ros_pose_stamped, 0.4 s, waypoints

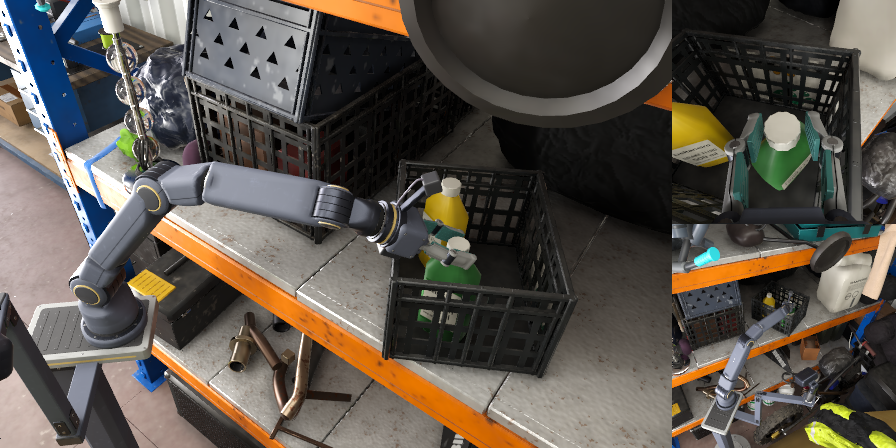R 757 -197 1328, 88 3 -47, 3 -100 0, 45. Camera 483 -791 1911, 10 75 -65, 99 -12 1
pose: {position: {x: 0.7569, y: -0.1968, z: 1.3276}, orientation: {x: -0.856, y: -0.012, z: -0.516, w: 0.008}}
gripper: {position: 0.0450}

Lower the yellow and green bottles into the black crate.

pose: {position: {x: 0.7513, y: -0.1966, z: 1.3306}, orientation: {x: -0.857, y: -0.012, z: -0.515, w: 0.008}}
gripper: {position: 0.0686}
